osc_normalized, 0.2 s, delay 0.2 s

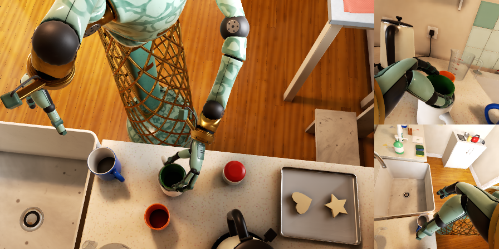R 280 -364 1329, 34 -29 -89, -94 -14 -31, 81, tips 13 -10 103, 18 89 104, 3 90 105. L 434 -223 998, -20 -83 -52, -95 30 -12, 57, tips 13 -5 105, 18 -72 106, 3 -78 105. Camera 612 -314 1880, -28 22 -93, 63 78 0

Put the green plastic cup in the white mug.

[-0.001, 0.002, 0.001, 0.000, 0.000, 0.000, -1.00, 0.000, 0.000, 0.000, 0.000, 0.000, 0.000, 0.000, 0.000, 0.000, 0.001, 0.001, -0.002, 0.000, 0.000, 0.000, -0.49, 0.000, 0.026, 0.000, 0.001, -0.020, 0.000, 0.002, -0.023, 0.000]
